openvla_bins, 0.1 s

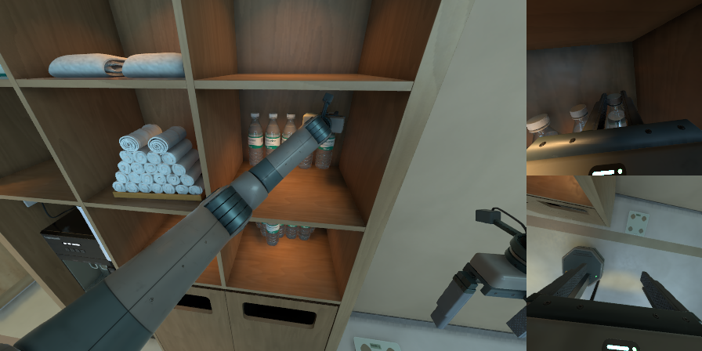R 413 284 380, 1 88 48, 99 5 -9, 128. L 262 -239 771, 43 -44 79, 90 20 -38, 32. Base. Head 6 29. Camera 1638, 0 -87 -48

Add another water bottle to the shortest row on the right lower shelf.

128 128 128 128 128 128 255 122 134 114 127 133 131 47 128 128 128 128 128
